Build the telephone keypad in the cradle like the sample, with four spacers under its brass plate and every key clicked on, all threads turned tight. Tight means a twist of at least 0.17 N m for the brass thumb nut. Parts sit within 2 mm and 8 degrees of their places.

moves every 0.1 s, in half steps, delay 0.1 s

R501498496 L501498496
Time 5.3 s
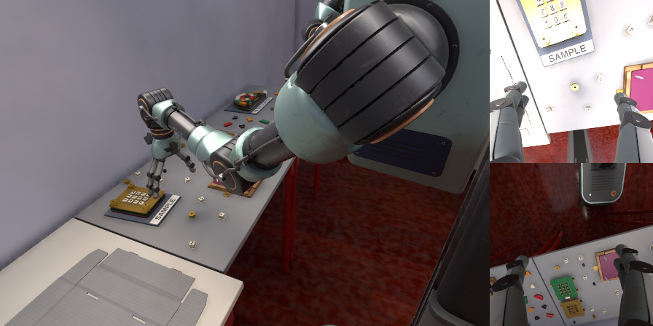C533 R548596480500600500438500421126t500425646i512574647m488574647e594471472 L440623427500600500562500579126t500575645i512426647m488426647e495576369

L497504493500508500500
L493512486500518500500
L485528476500536500500
L477542466500554500500
L473554455502572500500
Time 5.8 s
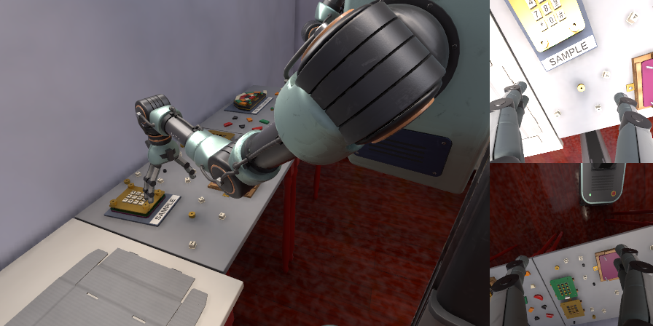C533 R548596480500600500438499421126t500425646i512574647m488574647e593471472 L438628423500600500576500564126t500575645i512426647m488426647e494577367

L473560445502586500500
L486560433500592500500
L508548426500590500500
L534532420502588500500
L559520411500586500500
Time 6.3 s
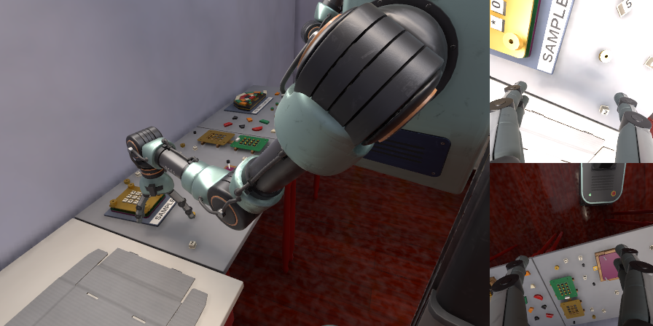C533 R548596479500600500438500421126t500425646i512574647m488574647e593471472 L435643407500600500599500489126t500575645i512426647m488426647e494586356

L572510410500582500500
L579510405500584500500
R502498498 L579508405498582500500
L578508407498582500500
L576508408500580500500
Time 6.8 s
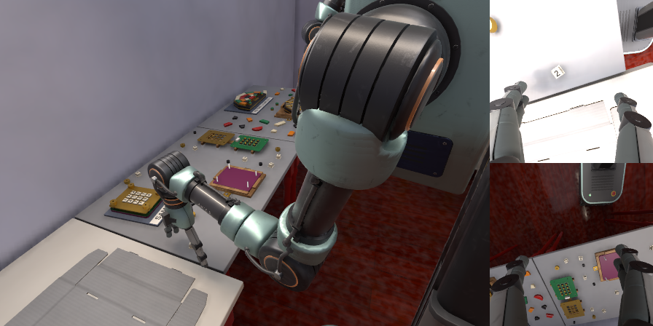C533 R549596479500600500438500421126t500425646i512574647m488574647e593471472 L458646379500600500556501417126t500575645i512426647m488426647e520602331

L579510405500582500500
L579508405498582500500
L581508405498582500500
L573508412498576500500
L562508426500564500500
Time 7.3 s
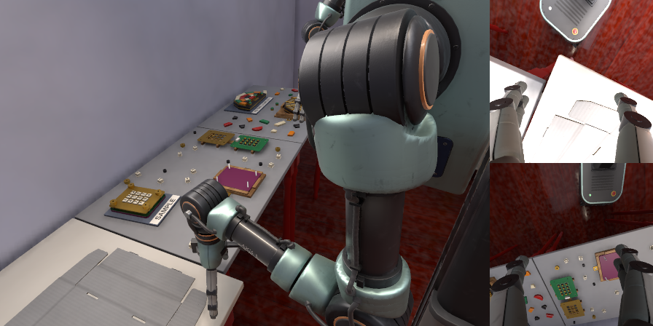C533 R549596479500600500438500421126t500425646i512574647m488574647e593471472 L479649354499600500484500401126t500575645i512426647m488426647e541601305

L548506443500550498500
L531504462498534498500
L517502479498518500500
hold
hold
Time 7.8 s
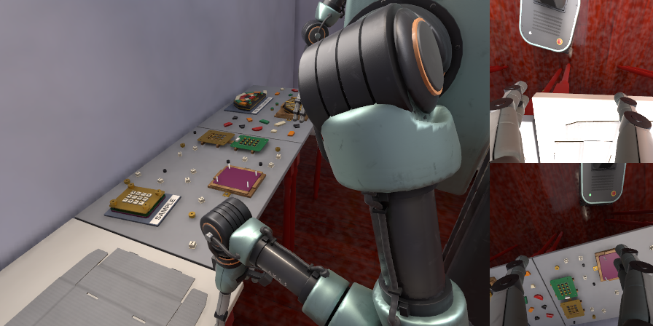C533 R548596479500600500438500421126t500425646i512574647m488574647e593471472 L487650345500600500456500410126t500575645i512426647m488426647e547597293

hold
hold
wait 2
L501498496
hold
hold
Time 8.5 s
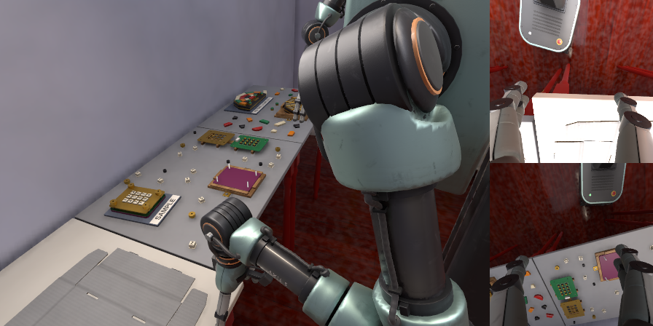C533 R548596479500600500438500421126t500425646i512574647m488574647e593471472 L487650345500600500457500410126t500575645i512426647m488426647e547597293

hold
R500494498 L502494498
R500480498e498482500 L502482498e500482498
R502464498e498466500 L500466498e498464498
R503452497e502456500 L500452498e497456497
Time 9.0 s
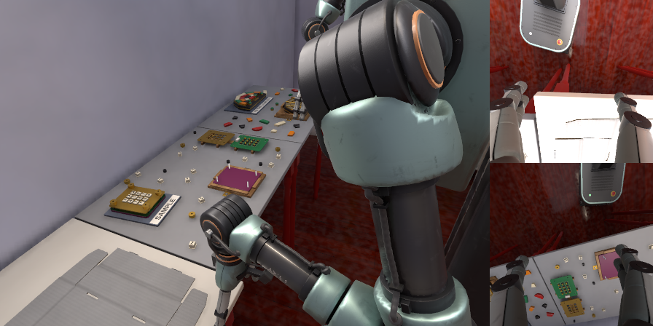C533 R548593480500600500438500421126t500425646i512574647m488574647e593470472 L487647345500600500457500410126t500575645i512426647m488426647e547596293

R503446497e505454497 L500446498e496458499
R500450498e503454497 L500450498e498458500
R500456498e498458500 L500458498e500458500
R502460498e498460500 L500460498e500460500
R500458498e498460500 L500460498e500458500
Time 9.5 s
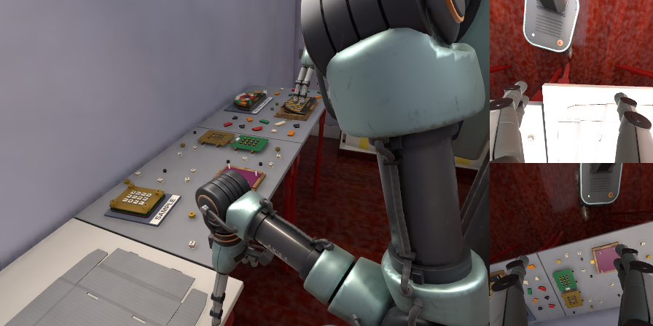C533 R548578479500600500438500421126t500425646i512574647m488574647e594455472 L487633344500600500457500410126t500575645i512426647m488426647e547581293

R500470498e491464504 L502470498e502460500
R502486498e489480504 L502486498e502474500
hold
hold
hold
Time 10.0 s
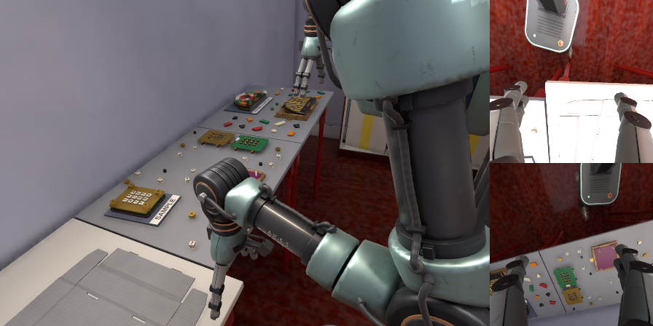C533 R548575480500600500438500421126t500425646i512574647m488574647e593450472 L487629344500600500457500410126t500575645i512426647m488426647e547576293

R501496496
hold
B500497504
B500492513
B501486524
B502480533
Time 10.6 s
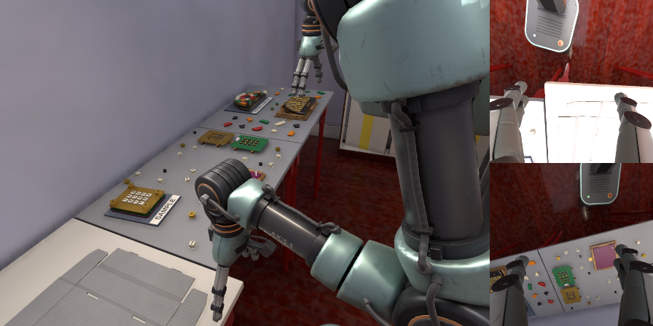C533 R546574480500600500441500420126t500425646i512574647m488574647e592450474 L488629343500600500459500409126t500575645i512426647m488426647e549576294

B502473542
B503468550
B504464558
B504461564
B504458569
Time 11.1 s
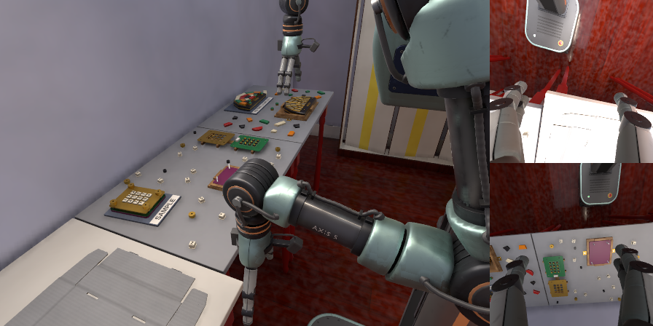C533 R531575487500600500457500410126t500425646i512574647m488574647e578450487 L500629342500600500477500403126t500575645i512426647m488426647e567576303

B505456572
B506453576
B506451580
B506451580
B506452578
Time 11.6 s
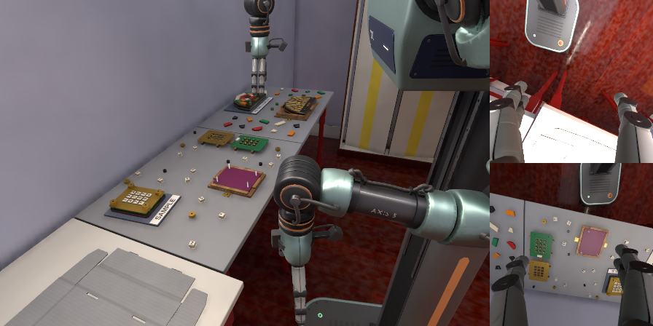C533 R507575491500600500484500401126t500425646i512574647m488574647e552450505 L518629343500600500506500400126t500575645i512426647m488426647e594576325

B505453576
B505456572
B505459568
B504463561
B503466555
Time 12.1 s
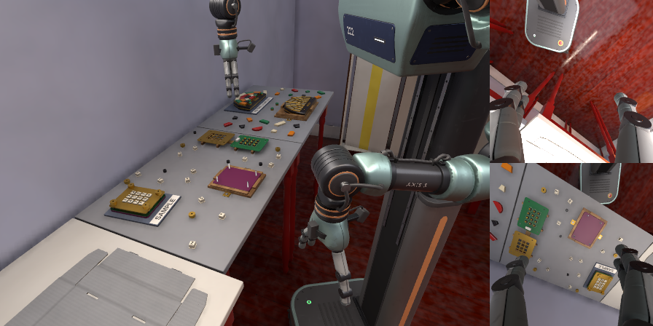C533 R481575488500600499514499401126t500425646i512574647m488574647e517450514 L536629350500600500535500406126t500575645i512426647m488426647e615576358

B503471547
B502477539
B501483530
B500488519
R505496495 B500494509
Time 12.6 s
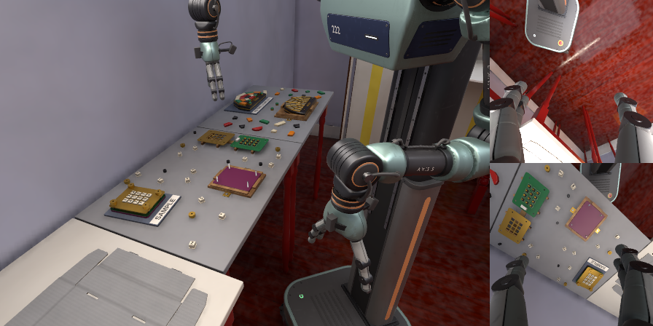C533 R470575484500600499527499404126t500425646i512574647m488574647e503450515 L542629355500600500547500412126t500575645i512426647m488426647e620576371

hold
hold
hold
hold
hold
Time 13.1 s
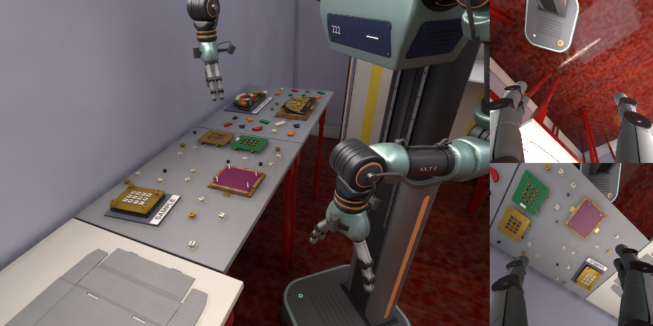C533 R470575483500600500528500404126t500425646i512574647m488574647e502450515 L543629354500600500548500412126t500575645i512426647m488426647e620576373

R503516505
R505538505
R510564512500504500500
R517582526500508500500
R527588545500516500500
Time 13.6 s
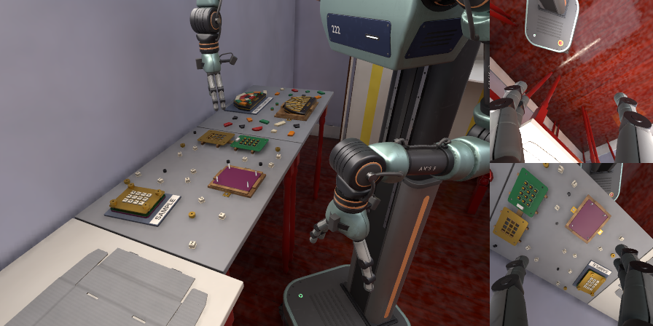C533 R471586486500600500526500403126t500425646i512574647m488574647e497456515 L543629354500600500548500412126t500575645i512426647m488426647e620576373

R535584563500524502500
R542580577502530502500
R547574582502532500500
R547574582502534500500
R547574582502534500500
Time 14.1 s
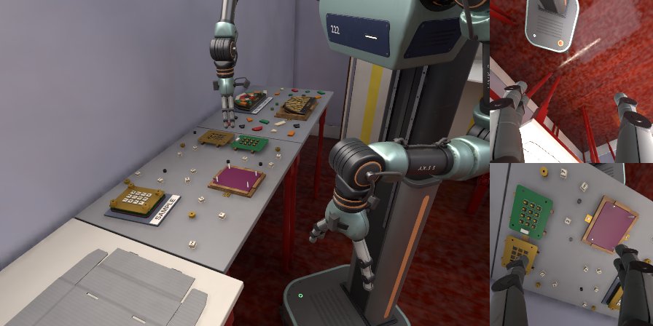C533 R481609505501600499500499400126t500425646i512574647m488574647e501481540 L543629355500600500548500412126t500575645i512426647m488426647e620576373

R546572580502532500500
R546574580500534500500
R544572578500532500500
R541564571502530500500
R532544550502522502500
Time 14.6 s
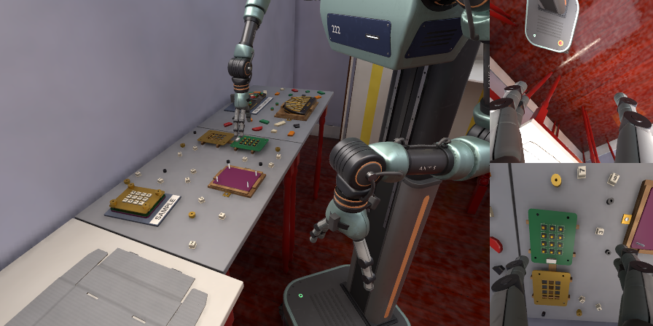C533 R493630527500600499469499405126t500425646i512574647m488574647e520502557 L543629355500600500548500412126t500575645i512426647m488426647e620576373

R514518520502510502500
hold
hold
R503496497
hold
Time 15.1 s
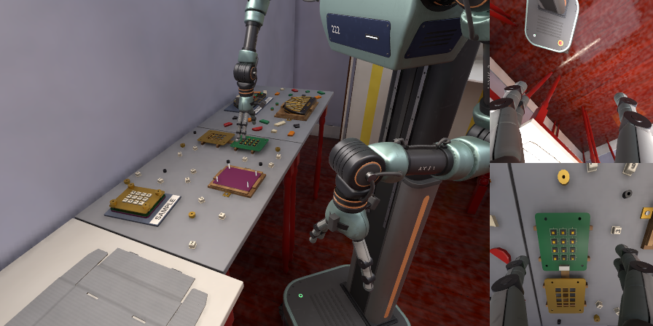C533 R496634532499600500462500407126t500425646i512574647m488574647e518503556 L543629355500600500548500412126t500575645i512426647m488426647e620576373

hold
hold
R503498497498500500500
R504496493496500499500
R503496488494500499500
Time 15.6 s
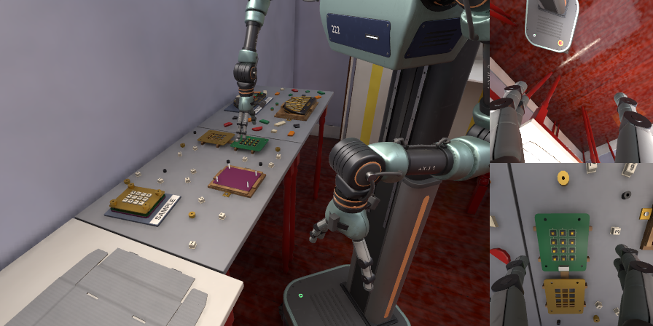C533 R496634532499600499462499407126t500425646i512574647m488574647e519503557 L543629355500600500548500412126t500575645i512426647m488426647e620576373

R504498484492500498500
R504498480492500500500
R503496478489500502500
R500494473485500501500
R498494471485500501500
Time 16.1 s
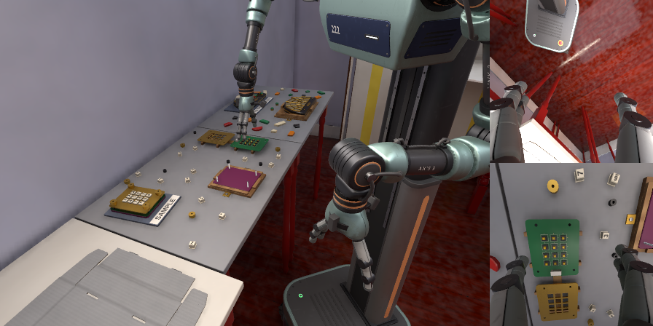C533 R496634527500600490462491408126t500425646i512574647m488574647e520504557 L543629355500600500548500412126t500575645i512426647m488426647e620576373

R496492470485502503500
R493492468483502504500
R489490467480502506500
R487488466480502508500
R481486467481504512500
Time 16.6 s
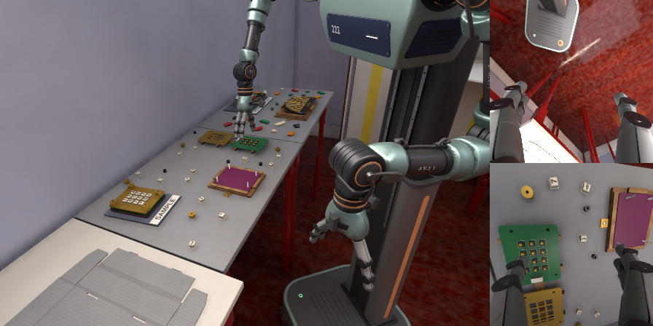C533 R493631517495596472461473412126t500425646i512574647m488574647e522505558 L543629355500600500548500412126t500575645i512426647m488426647e620576373

R476484468482504514500
R472482469482506516500e513506505
R467482474484508517500e509504504
R462482479485508519500e515508505
R456480484487510522500e519512506
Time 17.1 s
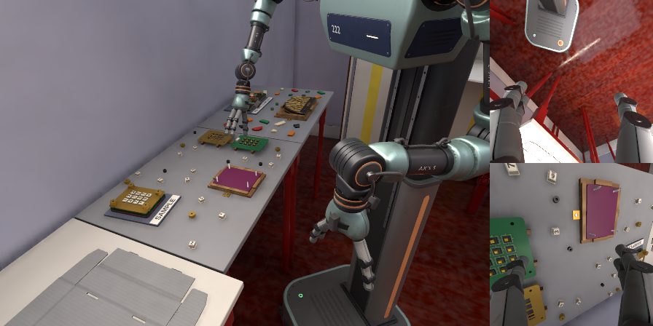C533 R483627509479588458462453420126t500425646i512574647m488574647e527507560 L543629355500600500548500412126t500575645i512426647m488426647e620576373

R457480492491512523500e519510506
R457480501495514523500e521512507
R455482508497514522500e521512507
R456484515501516521500e520512504
R460486522504518519500
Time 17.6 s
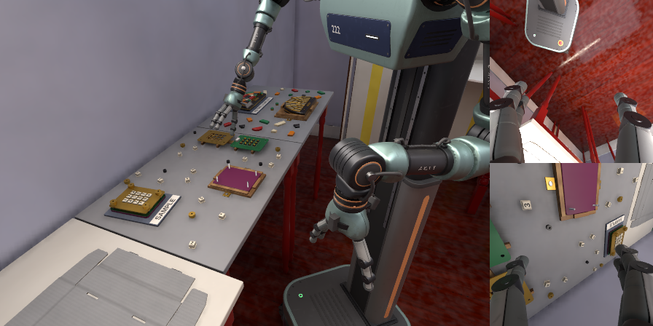C533 R472623510459581458463443427126t500425646i512574647m488574647e531509561 L543629355500600500548500412126t500575645i512426647m488426647e620576373

R460488530508520518500
R470494534511518515500e518514504
R480500536512518509500e522518503
R487502538515518505500e522518503
R495506540516518502500
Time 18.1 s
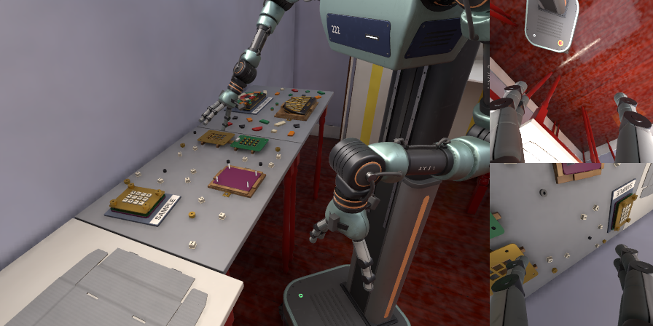C533 R462621521442578476457445428126t500425646i512574647m488574647e537513562 L543629355500600500548500412126t500575645i512426647m488426647e620576373

R501510539515516497500
R511514535516514493500
R517518533515512489500
R525518526514510485500
R532520524512506482500
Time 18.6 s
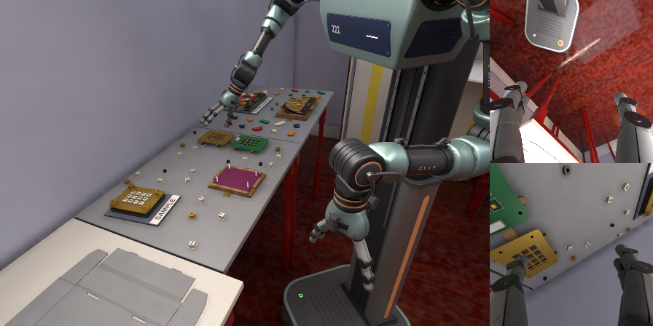C533 R464626530445583492445457428126t500425646i512574647m488574647e541517563 L543629355500600500548500412126t500575645i512426647m488426647e620576373

R538522521513502478500
R541522517511498478500
R546522514512494476500
R546520512510492476500
R545516508507490477500
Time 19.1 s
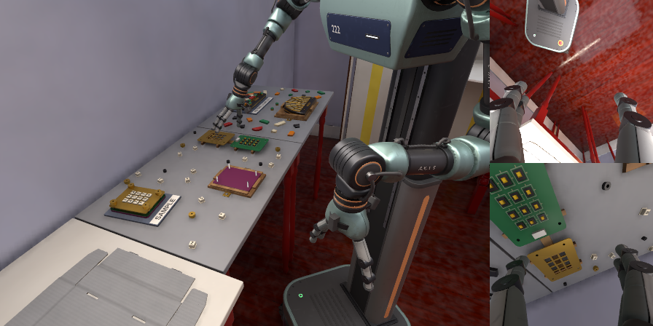C533 R476633536464593502439478424126t500425646i512574647m488574647e544520562 L543629355500600500548500412126t500575645i512426647m488426647e620576373

R544514506507488479500
R544512504505488479500
R542510503503486478500
R539508501502486480500
R535506498500488484500
